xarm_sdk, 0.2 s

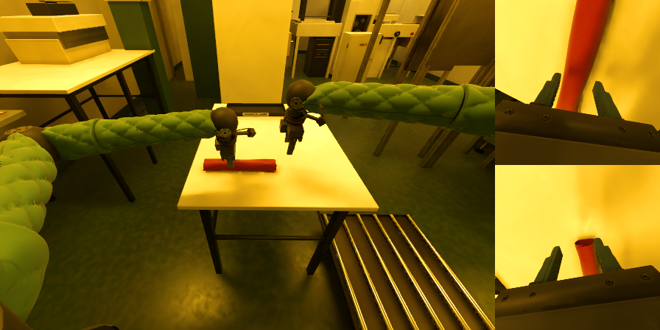R 767 -19 125, 20 3 -98, -96 -19 -20, 54. L 715 195 71, 36 3 -93, -92 -18 -35, 55. Base. Camera 146 18 535, 75 15 -64, 19 -98 0
right.set_servo_cartesian([767.4, -19.1, 124.7, -168.6, -0.3, -79.0])
right.set_gripper_position(419)
left.set_servo_cartesian([715.2, 195.5, 71.1, -159.2, -2.3, -79.5])
left.set_gripper_position(421)
base.move(0.0, 0.0, 0.0)

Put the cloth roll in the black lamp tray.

right.set_servo_cartesian([783.2, -60.4, 158.7, -178.5, -0.1, -79.1])
left.set_servo_cartesian([722.7, 164.0, 75.7, -162.9, -3.8, -79.8])
base.move(-0.1, 0.1, 0.0)
